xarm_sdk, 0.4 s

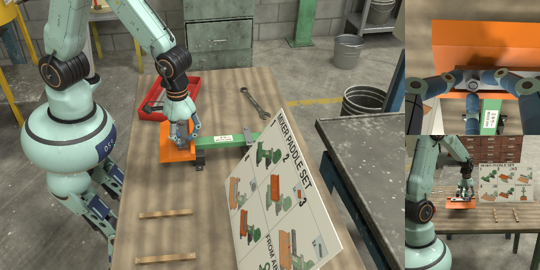R 391 -100 122, 0 1 -100, 17 99 1, 29, tips 0 -23 147, 19 11 146, -19 11 147. Base. Camera 683 -880 783, -22 75 -62, 97 24 -4
arm.set_servo_cartesian([391.3, -100.4, 121.8, 179.5, 0.1, 170.1])
arm.set_gripper_position(173)
arm.move_thumb(0.0, -22.6, 146.7)
arm.move_index(19.3, 10.9, 146.1)
arm.move_middle(-19.5, 11.3, 146.6)
base.move(0.0, 0.0, 0.0)

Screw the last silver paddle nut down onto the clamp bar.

arm.set_servo_cartesian([391.4, -100.3, 121.8, 180.0, 0.2, 207.6])
arm.set_gripper_position(172)
arm.move_thumb(0.0, -22.5, 146.7)
arm.move_index(19.5, 10.6, 146.3)
arm.move_middle(-19.5, 10.9, 146.7)
